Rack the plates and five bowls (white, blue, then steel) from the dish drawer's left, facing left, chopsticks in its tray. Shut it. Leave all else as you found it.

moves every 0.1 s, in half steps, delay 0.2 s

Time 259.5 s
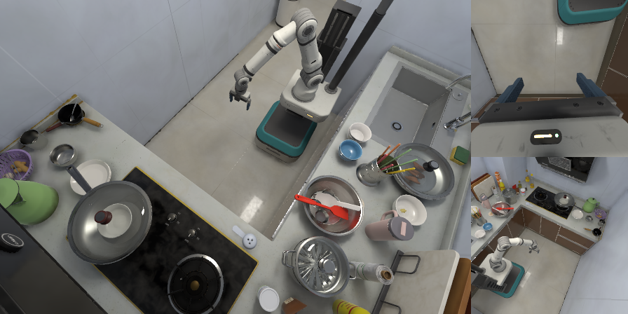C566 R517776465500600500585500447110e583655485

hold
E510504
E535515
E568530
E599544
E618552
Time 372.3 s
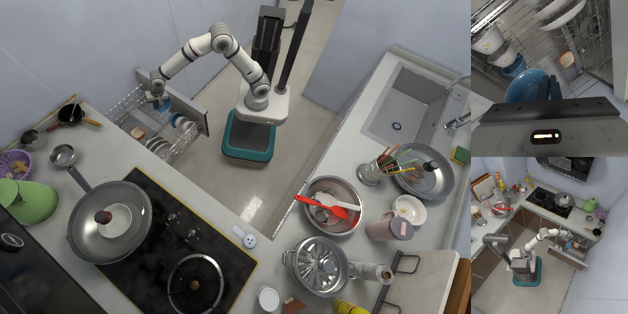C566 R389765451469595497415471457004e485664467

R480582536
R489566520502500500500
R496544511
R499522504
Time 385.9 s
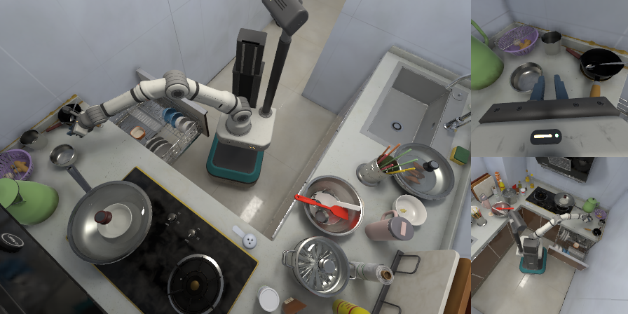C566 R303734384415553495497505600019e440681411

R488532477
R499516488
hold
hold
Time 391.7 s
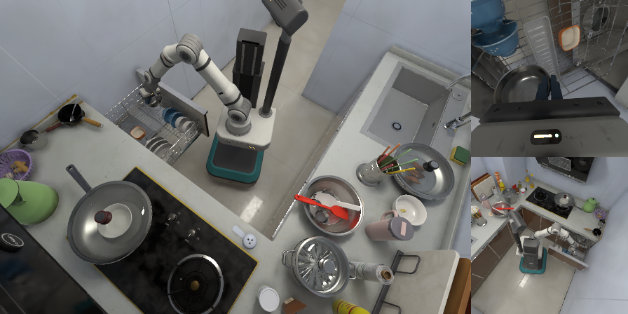C566 R369785471459591494433465435005e456666453

hold
hold
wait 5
R504518502502498501500
R507536503
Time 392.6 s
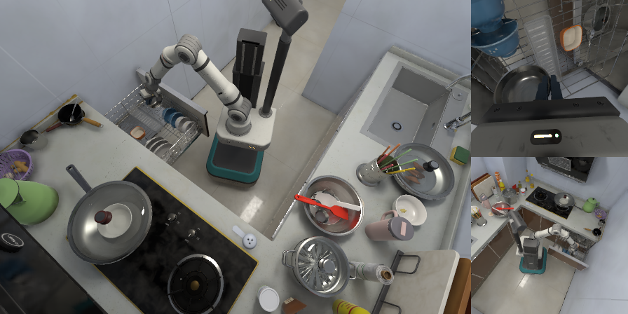C566 R369786472458591494433465435005e456666453

R511552505504498502500
R514560504503498503500
R513564501501498503500
R511560500
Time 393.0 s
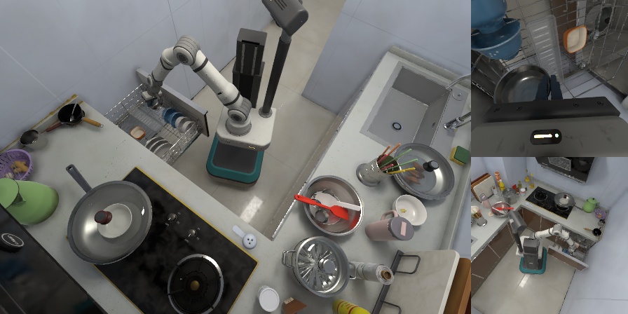C566 R371794472458590495434465433005e451670455

R512550497
R511542494
R510536491
R510532491
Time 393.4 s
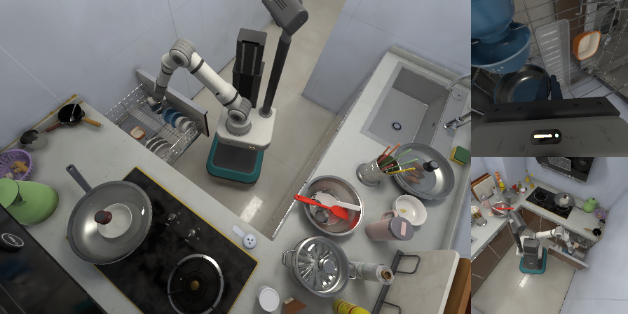C566 R374807472457590494435465433005e446676457

R509528495
R505524498502500501500
R503514499
R500504500500500500510
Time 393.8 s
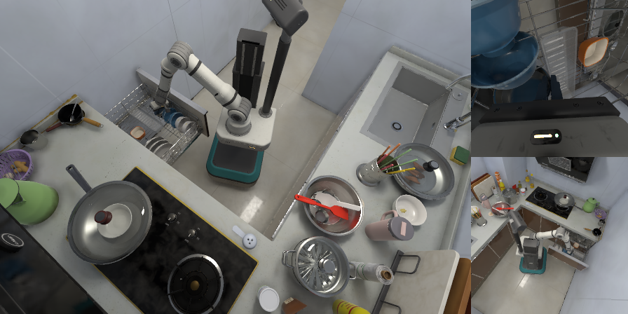C566 R376814470457590495435465433005e443679458

R498500499500500500509
hold
R500500500
hold
